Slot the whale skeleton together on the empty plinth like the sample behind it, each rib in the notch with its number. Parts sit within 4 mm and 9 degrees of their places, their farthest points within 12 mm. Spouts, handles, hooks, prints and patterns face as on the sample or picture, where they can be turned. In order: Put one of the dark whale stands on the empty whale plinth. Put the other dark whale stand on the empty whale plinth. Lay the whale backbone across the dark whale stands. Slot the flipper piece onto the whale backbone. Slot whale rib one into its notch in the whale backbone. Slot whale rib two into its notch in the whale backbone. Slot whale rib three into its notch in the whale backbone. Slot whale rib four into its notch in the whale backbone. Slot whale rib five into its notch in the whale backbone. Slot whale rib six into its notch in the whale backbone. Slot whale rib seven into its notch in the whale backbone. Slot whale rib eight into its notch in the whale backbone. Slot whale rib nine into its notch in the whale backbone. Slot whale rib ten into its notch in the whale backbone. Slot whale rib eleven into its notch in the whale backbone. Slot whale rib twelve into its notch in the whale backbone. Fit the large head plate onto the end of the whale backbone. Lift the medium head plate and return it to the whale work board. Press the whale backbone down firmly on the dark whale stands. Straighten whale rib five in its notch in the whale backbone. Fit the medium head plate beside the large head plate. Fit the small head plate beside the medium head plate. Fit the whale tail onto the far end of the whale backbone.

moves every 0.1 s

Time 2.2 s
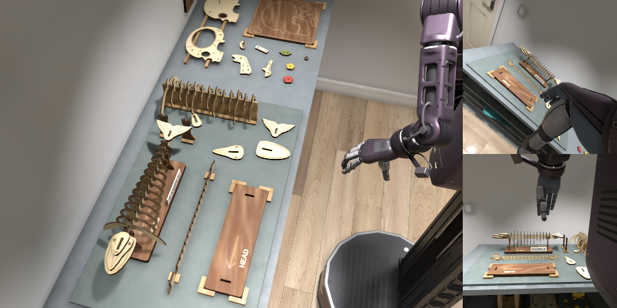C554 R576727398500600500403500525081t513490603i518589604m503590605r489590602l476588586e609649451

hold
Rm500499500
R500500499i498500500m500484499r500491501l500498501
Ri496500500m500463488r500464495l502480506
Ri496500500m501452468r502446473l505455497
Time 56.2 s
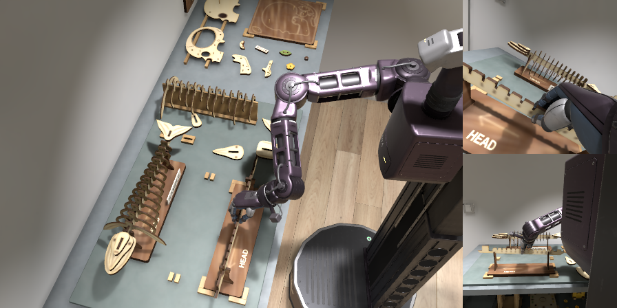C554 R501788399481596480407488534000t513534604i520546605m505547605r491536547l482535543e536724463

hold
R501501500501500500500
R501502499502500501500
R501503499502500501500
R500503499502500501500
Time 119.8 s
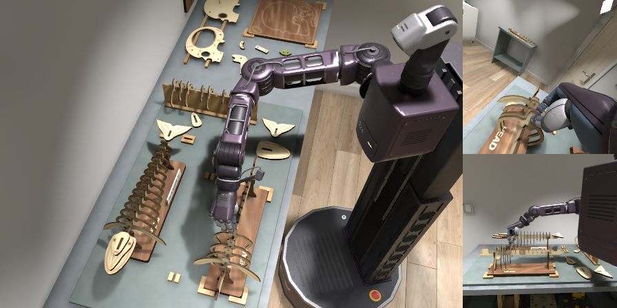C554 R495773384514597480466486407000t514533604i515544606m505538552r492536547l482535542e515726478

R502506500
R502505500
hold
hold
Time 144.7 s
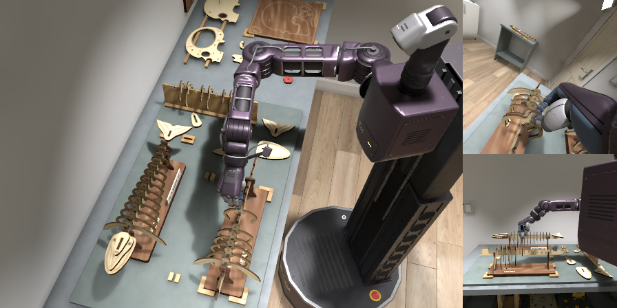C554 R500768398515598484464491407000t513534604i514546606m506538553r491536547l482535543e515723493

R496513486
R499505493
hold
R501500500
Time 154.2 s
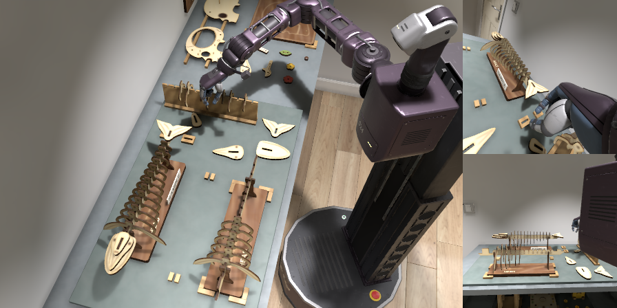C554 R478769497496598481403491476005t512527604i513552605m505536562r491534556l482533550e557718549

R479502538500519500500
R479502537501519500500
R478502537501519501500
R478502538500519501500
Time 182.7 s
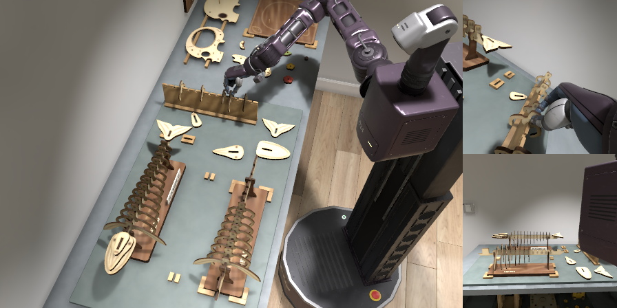C554 R496785520486598486405491531000t513533605i513548606m506536562r492534556l482533550e574716555

Rt500504498i500496498
Rt501508496i502492496m500500498r500500498l500500499
R500499499t501512495i502489495m500500497l501500498
R500494499i502490496r500500497
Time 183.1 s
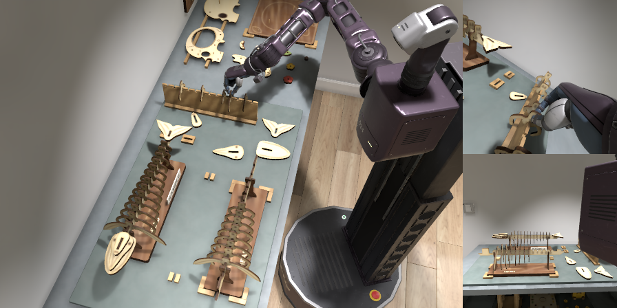C554 R496784520486598486405491531000t513534604i514546605m506536561r492534554l482533549e574716555

R500487499t501511496m500500497l501501498
R500477499m500500497r500500498l501500498
R500468499r500500498l500500498
R500459497500499500500e512497503
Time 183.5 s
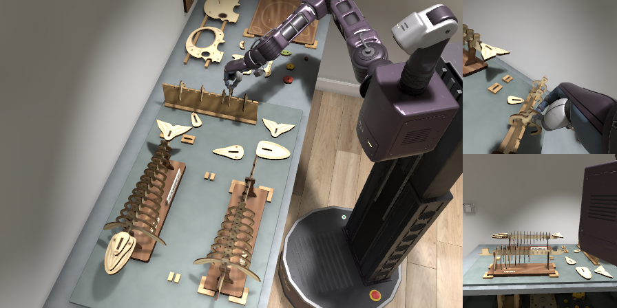C554 R496776520486598486406491532000t513535604i514547605m506536557r492534552l483533547e577714555

R501454493500497500500m500500497r500500498l500500498e511498503
R501463481500490500500
R501478471500484500500r500500498l500501498
R501492465500481500500
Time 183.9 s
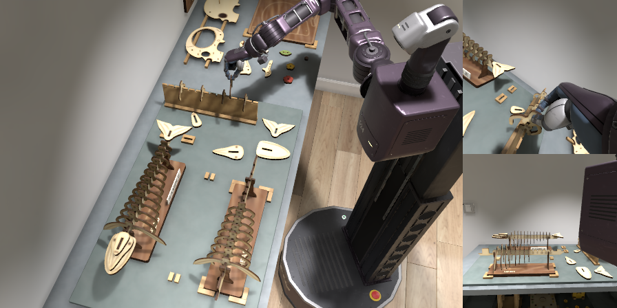C554 R496761514488598485402491519000t513535604i514547605m506536554r492533550l482533545e579713556

R501497464500481500500m500501499r500501498
R501500464500480500500
R501500464500480500500
R501500464500481500500
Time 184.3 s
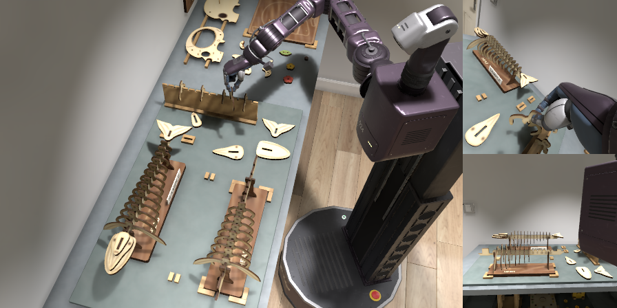C554 R496760499493598482401491491000t513535604i514547605m506537554r492534548l482534544e573714555

R501500464499481500500
R502500464499480500500t502510496m500501499r499501499l500501499
R502500464500480500500
R503500461500480500500
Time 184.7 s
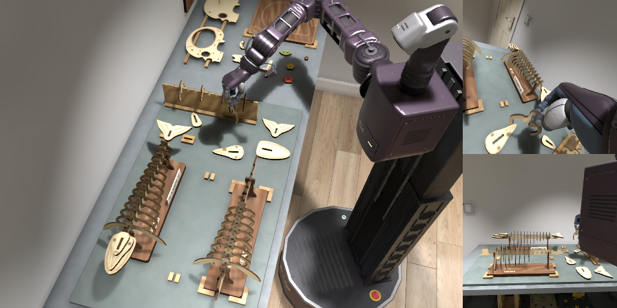C554 R497761484498598481407491463000t513535604i514547605m506538553r491535547l482535543e564716552

R504500459500481500500
R505499457500481500500e472503487
R506499455499480500500e471501485
R508500453499480500500
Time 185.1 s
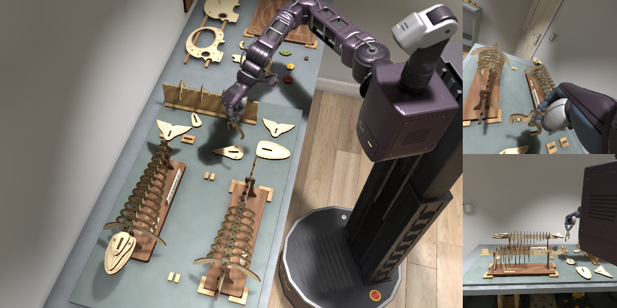C554 R499760469503598481419491442000t513535604i514547605m506538553r491535547l482535543e552718546

R510500450499481500500
R511500449500481501500
R512500447499481501500
R513500446499481500500
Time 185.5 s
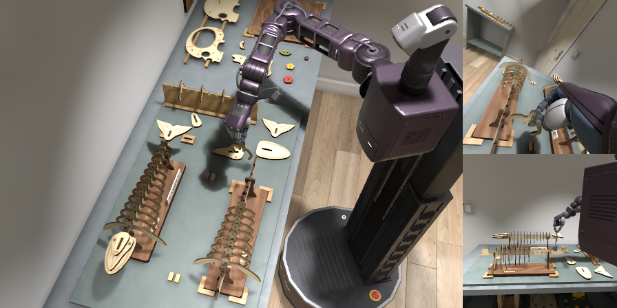C554 R503761446508598482441490420000t513535604i514547605m506538553r491535547l482535543e538720535

R512501446499482500500
R508505449499485501500
R503511452499488501500e475507461
R498517458499492500500
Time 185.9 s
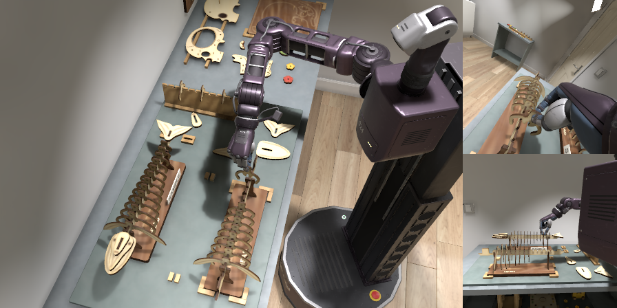C554 R506763425512598483461489408000t513535604i514547605m506538553r491535547l482535543e525723519

R494521464
R494518475
R496512485500500501500
R499505493
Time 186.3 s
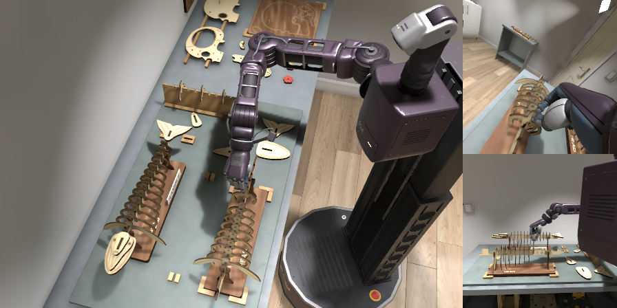C554 R504770414513598483465489407000t513535604i514547605m506538553r491535547l482535543e520727508

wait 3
R501500499
hold
R502500499
hold
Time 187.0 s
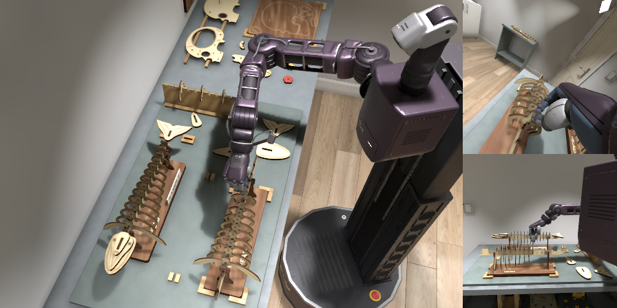C554 R504771413512598483465488407000t513535604i514547605m506538553r491535547l482535543e520728507

hold
hold
R501503500501500500500
R501505501501499501500
R501505501501499501500
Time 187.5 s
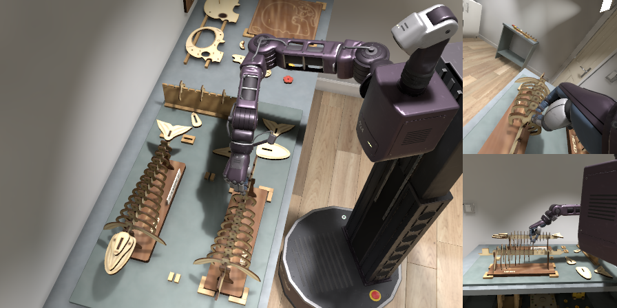C554 R504772413512598484465489407000t513535604i514547605m506538553r491535547l482535543e520728507

R501503500
R501502499
R501503499
R501504499
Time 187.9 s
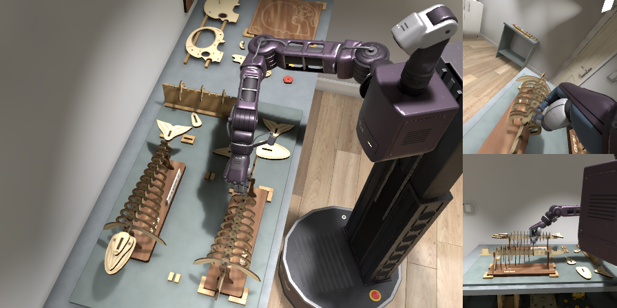C554 R504773414512598484465489407000t513535604i514547605m506538553r491535547l482535543e520729507

R501505499
R501506499
R501506499
R501505500
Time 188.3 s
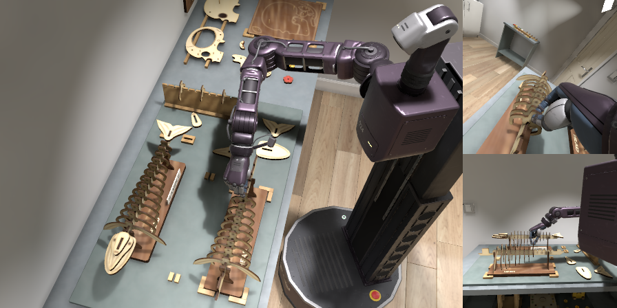C554 R504775413512598484465489407000t513535604i514547605m506538553r491535547l482535543e521730507

hold
R501502500
hold
Rt502511496i502487495r500501500
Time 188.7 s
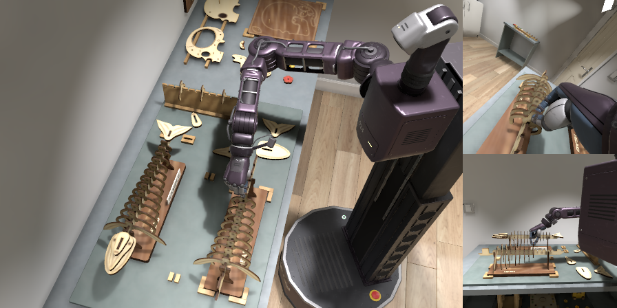C554 R504776414512598484465489407000t513535604i514547605m506538553r491535547l482535543e521730507

R501503499501499499500t503516494i503482492
R501505499502499499500t503517493i503482491
R501506499
R501506499
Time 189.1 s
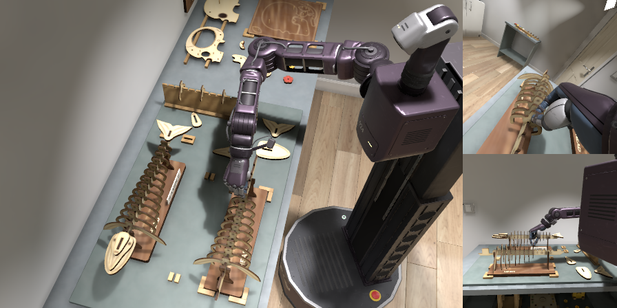C554 R504777413513598486466491406000t513535604i514546605m506538553r491536547l482535543e520731506

R501506500
R501506500
R501506500
R501507499
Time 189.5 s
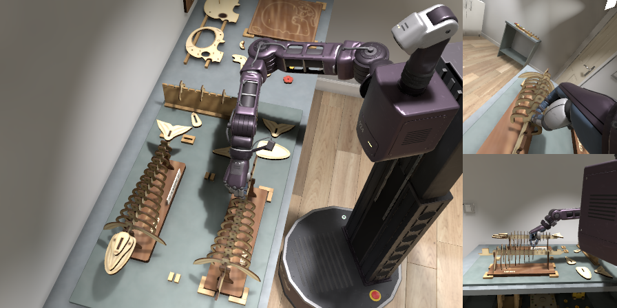C554 R504779413513598486466491406000t513535604i514546605m506538553r491536547l482535543e521732506

R501507499
R501506500
R501504500
hold
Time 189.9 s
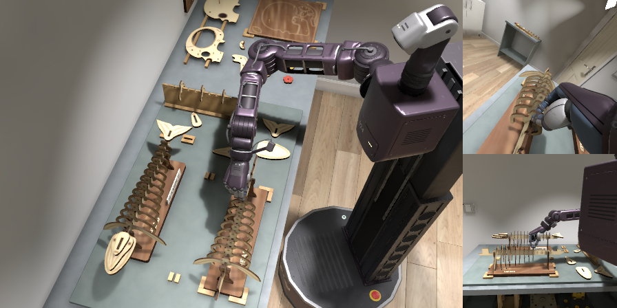C554 R504780413513598485466490406000t513535604i514546605m506538553r491536547l482535543e521732506

hold
R501503500t501509497i501491497
R501502501t500501500i500500501
R502501502t500498500i500502500
Rt500495500i500503499
R501500501i500502499
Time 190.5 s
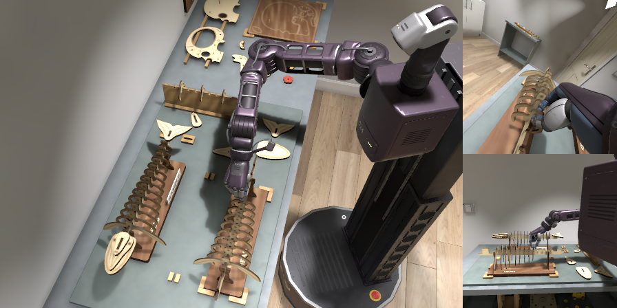C554 R504781414513598486466491406000t513532604i513550605m506538553r491536547l482535543e521733507

hold
hold
hold
hold
R501493499
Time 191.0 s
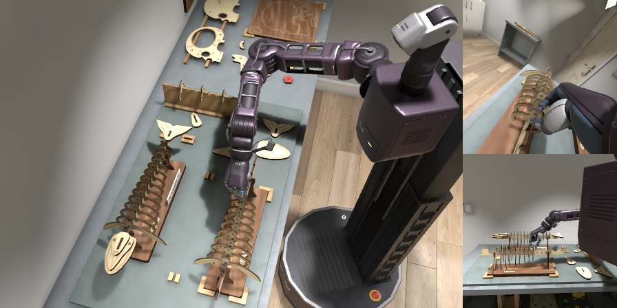C554 R504780414513598486466491406002t513530604i513551605m506538553r491536547l482535543e521732507

R501485500
R500475505500502500500
R499469513500504500500e502480515
R495476529500508500500t500498500i500499500m500500502r500499502l500499502
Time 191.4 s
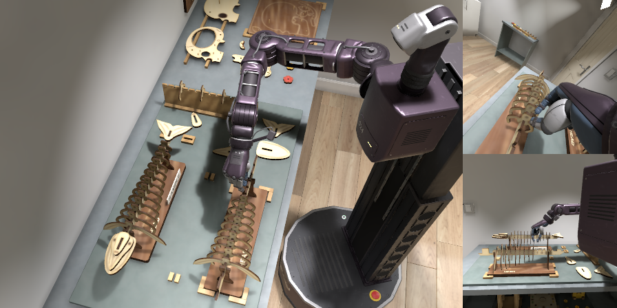C554 R503770418512598485462491408002t513530604i513551605m506538553r491536547l482535543e521727510

R491489543500513500500i499500500m500499505r500499503l500498504
R489496551500515500500t500497500i500501500m500497505r500497504l500499503
R489498552500515500500m500499504r500499505
R489499552500515500500l501500501
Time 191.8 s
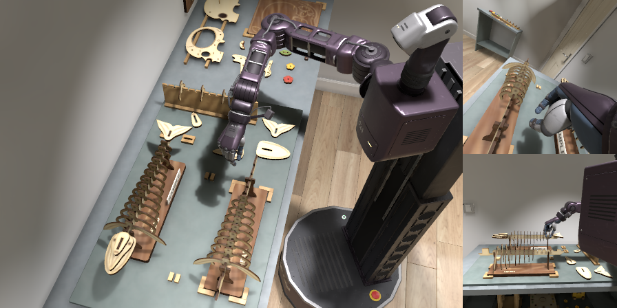C554 R498768440508598482444490418004t513527604i513551605m506536558r491533552l481533546e531724526

R489499552500516499500m500500502l501500501
R489499551501516499500r500500502
R488499550501516500500m500500502r500500502l500500501
R485499550500516500500l500500501
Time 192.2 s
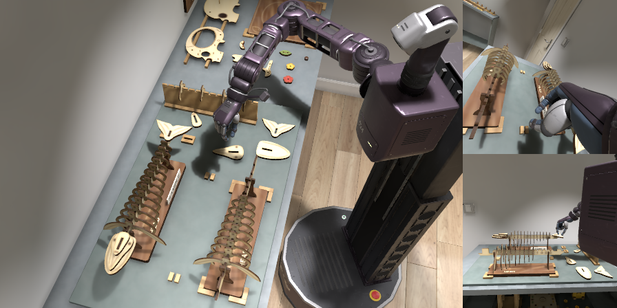C554 R493768461505598481426491433005t513527604i513552605m506536560r491534555l482533547e543722540

R483500550500517500500m499500502l500500501
R481501549500518500500l500500501
R479501548501519500500m500500502l500500501e518492512
R476501546501519500500l500500501
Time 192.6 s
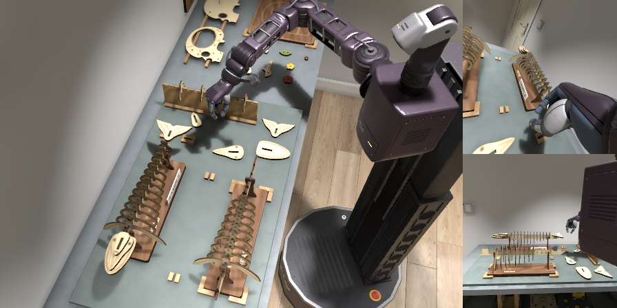C554 R484768482500598480411491455005t513527604i513552605m505536562r491534556l482533549e553720546

R475501544500519500500l500500501
R474502542500520500500
R473502541501520500500
R473502541501519500500l501500501
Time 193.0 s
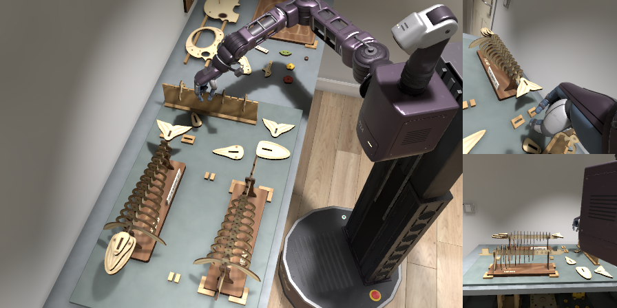C554 R473769501495598481402491482005t513527604i513552605m506536562r491534556l482533549e555719548

R473502541501519500500
R474502540501520501500
R473502540501520501500
R473502540500519501500
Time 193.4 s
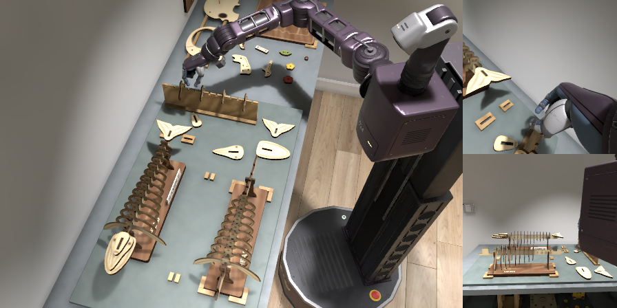C554 R461770518490598483401491509005t513527604i513552605m506536562r491534556l482533550e553720546

R474503539500519500500
R477508533501517500500e486503490
R482515526501513501500e485503490
R490521514501507501500e489507492
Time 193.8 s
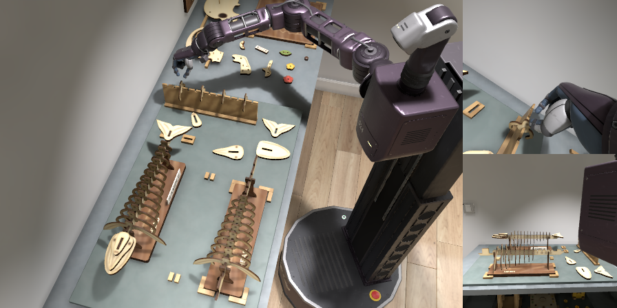C554 R452775532486598486405491530005t513527604i513552605m506536562r491534556l482533550e547722543

R497525504e493509494
R500522499
R501516498
R501508499
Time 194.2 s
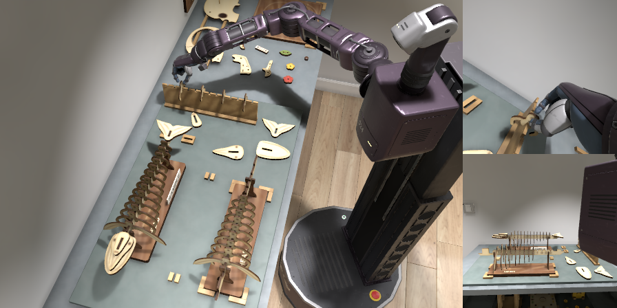C554 R452784532486598486405491531005t513527604i513552605m506536562r491534556l482533550e545725541

R501503499
hold
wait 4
R501498499
hold
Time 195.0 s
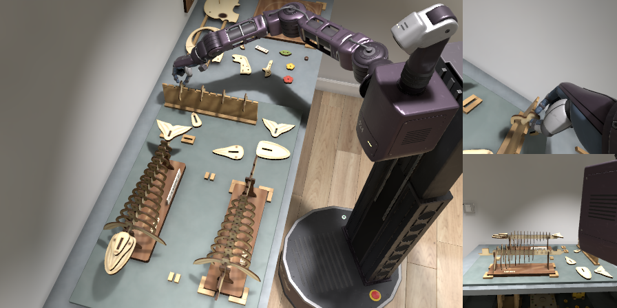C554 R452784532486598486405491531005t513527604i513552605m506536562r491534556l482533550e545725540

hold
hold
R501501498t500504500i500497500
R501503498
R500503499i500497500
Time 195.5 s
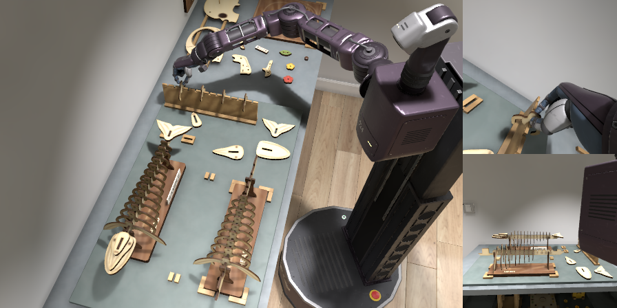C554 R452785532486598486405491531000t513530604i513549605m506536562r491534556l482533550e545725540

Rt499504500i500496500
hold
Rt500504500i501496500
Ri500497500
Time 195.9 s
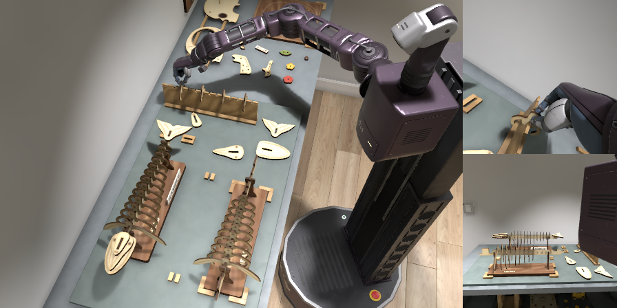C554 R452785532486598486405491531000t512532605i514547606m506536562r491534556l482533550e545725540

R501498499t501504499i501496499
R501493499t501508497i501492497m500500498r500500498l500500498
R501487499t501510495i502489495m500500497
R502478499t501510496i502490496r500500497
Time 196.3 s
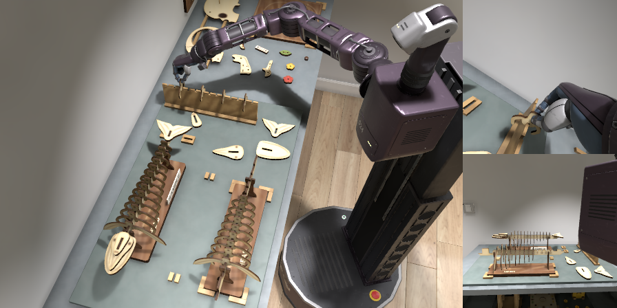C554 R452781532486598486405491531000t513533604i514545605m506537560r491534554l482533548e545725541

R502469498t501511496i502489496m500500497l501500498
R503459496500499500500m500500497r500500498
R506456491500497500500r500500498l501500498
R515466479500491500500m500500497r500500498l500500498
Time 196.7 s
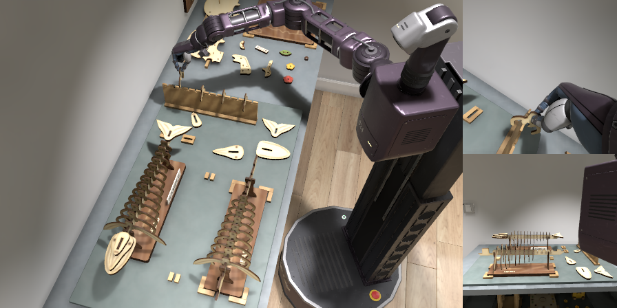C554 R453765530486598486404491528000t512533604i514545605m506537557r492534552l483533546e547720543

R523480466500485500500
R527491459500481500500m500500497r500500498l500500498
R528497458500480499500
R528500457499480499500
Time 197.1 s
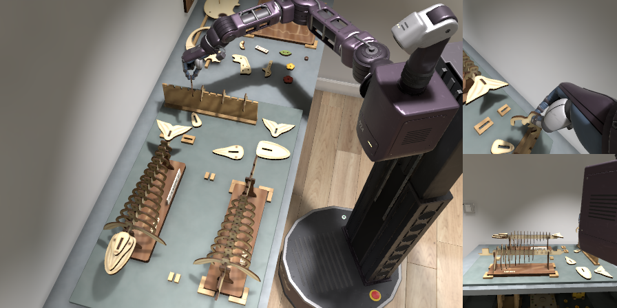C554 R464762514491598483400491502000t512533604i514545605m506537554r492533550l482533544e553718547

R528501457499481500500m500501499r500501498l500501499
R528501457500480500500
R529500457500480500500
R528500457499481499500
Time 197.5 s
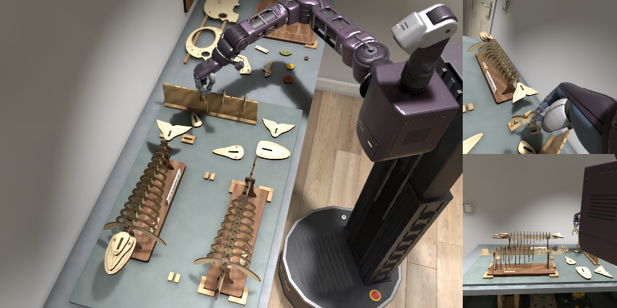C554 R476762496495598481404491475000t512533604i514545605m506538553r492534548l482534544e556718548

R528501456499481499500
R527501456500480500500e494497498
R527500455500480500500e491497495
R526499454499480500500e488500493
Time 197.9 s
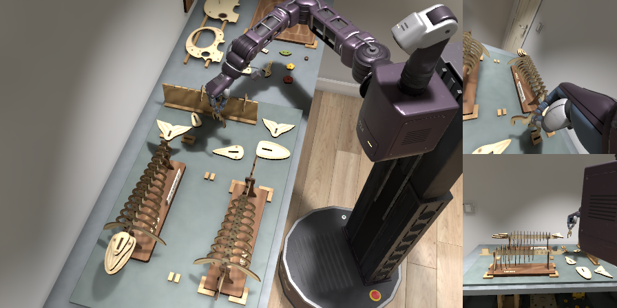C554 R487762478501598481415491449000t512533604i514545605m506538553r492534548l482534544e554717547

R525500454499481499500e485503491
R524500453500481500500e481505487
R524500452500481500500e479504486
R523500451499481500500e477505483
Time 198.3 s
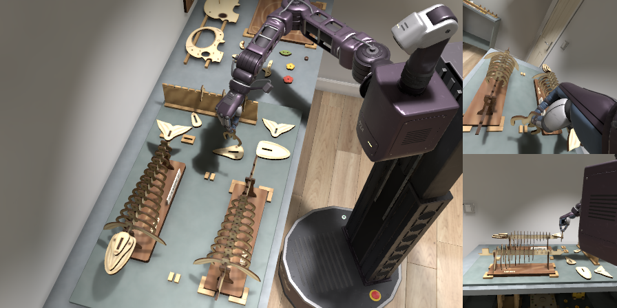C554 R497762459506598481432491428000t512533604i514545605m506538553r492534548l482534544e546719542

R522500450499481500500e474507478
R522500450499481500500e473506475
R521501451499482501500t503511497m500500499r500501499l500501499e473504472
R517503451499484501500
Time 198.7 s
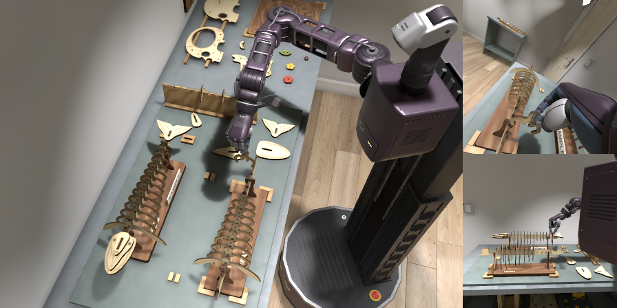C554 R506762438510598483454489412000t513533604i514545605m506538553r492535548l482535543e534721531

R512508452499487500500
R504515457500491500500
R497518464500495500500
R495516475
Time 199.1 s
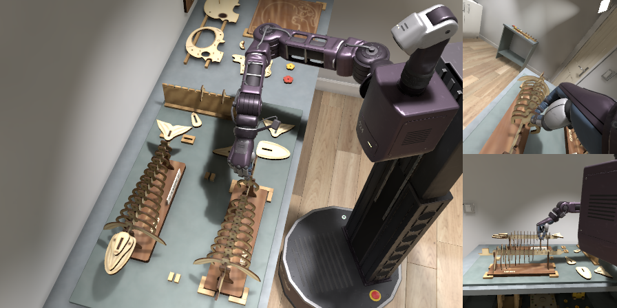C554 R506769421513598484464489407000t513534605i514545605m506538552r492535547l482535543e524726517

R497511484
R499505493
hold
hold
hold
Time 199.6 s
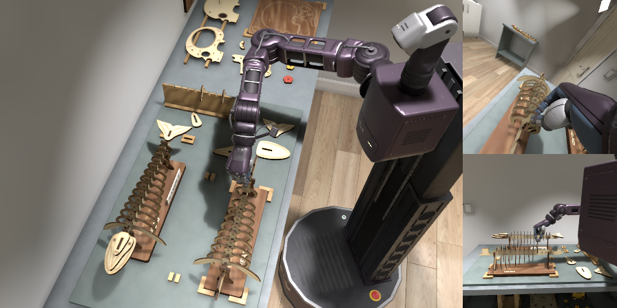C554 R506771419513598483464489407000t513534605i514545605m506538552r492535547l482535543e523728513

hold
hold
hold
R501500500
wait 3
R500503498502499500500
R500507498503498500500
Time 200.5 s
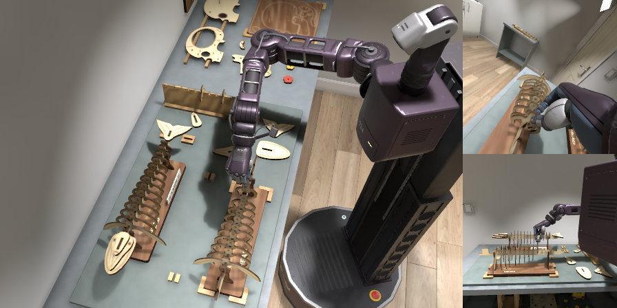C554 R505772419513598485465491407000t513534605i514545605m506538552r492535547l482535543e522728512

R500507498503499500500
R501505499
R501504499
R501504499
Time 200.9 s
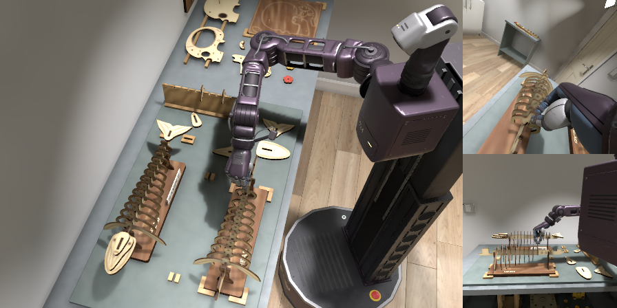C554 R505774419513598487465492407000t513534605i514545605m506538552r492535547l482535543e522729511

R501505499
R501506500
R501505500
hold
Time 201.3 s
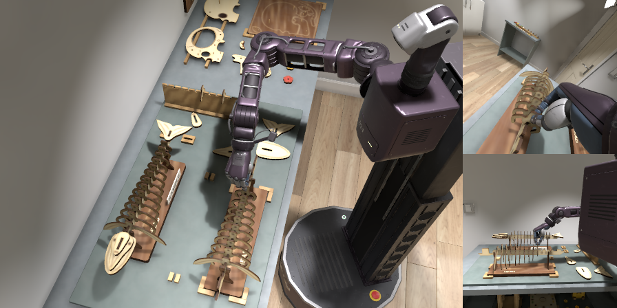C554 R505776419513598487465492407000t513534605i514545605m506538552r492535547l482535543e522730511

hold
R502502499t501511496r499501500
hold
Rt501513495i502487495
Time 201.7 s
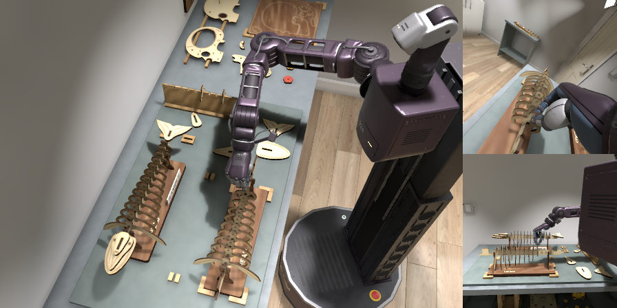C554 R505776419513598487465492407000t513534605i514545605m506538552r491536547l482535543e522730511

R501503499501499500500t502518492i503482492
R502505499502499501500i503482491
R502506499502499501500t503519492i504481491
R502506499
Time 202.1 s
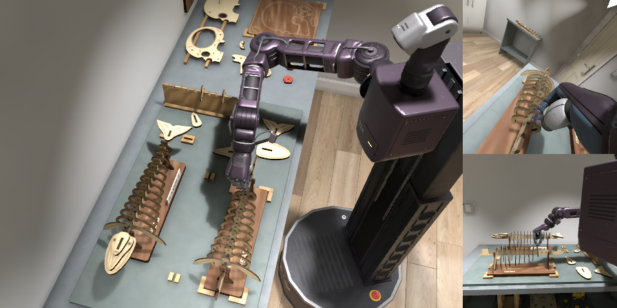C554 R505777419512599489467493406000t513534604i514545605m506538552r491536547l482535543e522730511

R501507499
R501507500
R501507500
R501508500
